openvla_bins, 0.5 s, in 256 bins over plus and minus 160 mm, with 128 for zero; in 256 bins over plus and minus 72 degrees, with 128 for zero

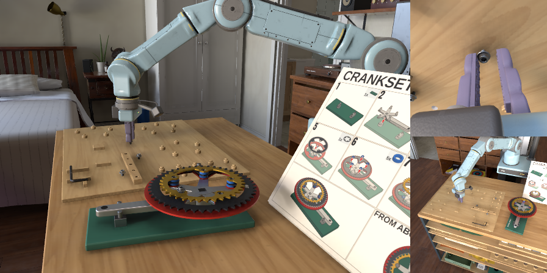R -221 2 1011, -2 96 29, 6 -29 95, 18. Base. Camera 1156, 1 -96 -29

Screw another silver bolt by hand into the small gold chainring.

128 128 128 128 128 128 24 128 128 128
